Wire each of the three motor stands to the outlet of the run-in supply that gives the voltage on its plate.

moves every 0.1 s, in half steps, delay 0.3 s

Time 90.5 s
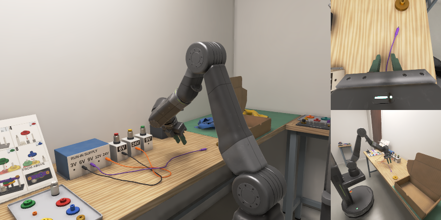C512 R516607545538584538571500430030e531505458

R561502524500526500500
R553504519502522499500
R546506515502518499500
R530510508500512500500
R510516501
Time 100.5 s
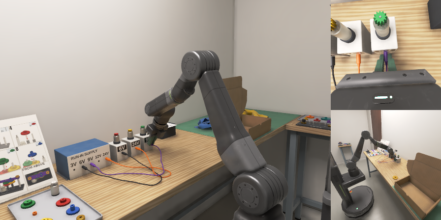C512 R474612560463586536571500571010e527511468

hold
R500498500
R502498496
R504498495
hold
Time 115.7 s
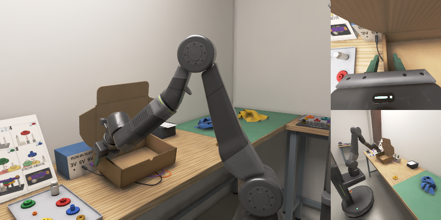C512 R430603485454577545570500571040e521502431

R542432461
R544432457498500497500
R543436458496500493500
R539442463494500494500
R534448468494502494500
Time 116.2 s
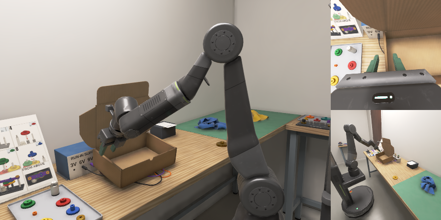C512 R439588476454577545570500571040e537496425

R530456473494502494500
R523466477495500496500
R518472483498500497500
R513482490
R507492496499500498500
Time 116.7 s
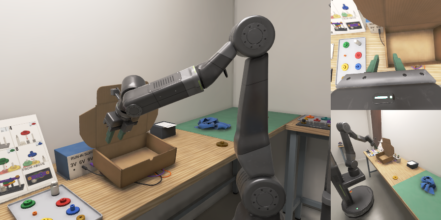C512 R449573467459581541571500571040e554493420

R502498499
hold
hold
hold
hold
R498500501
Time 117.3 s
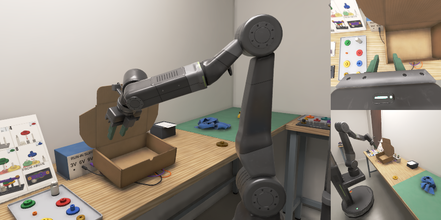C512 R451570465460582540571500571040e558492420

hold
R500500500
hold
hold
hold
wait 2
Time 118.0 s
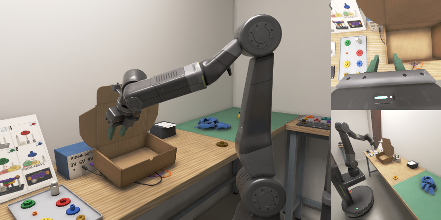C512 R450570465460582540571500571040e558492420

hold
hold
hold
hold
hold
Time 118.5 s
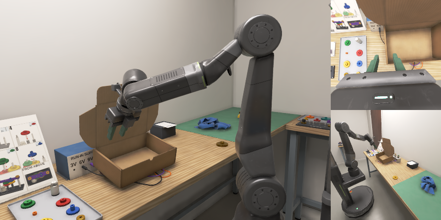C512 R450570465460582540571500571040e558492420

done
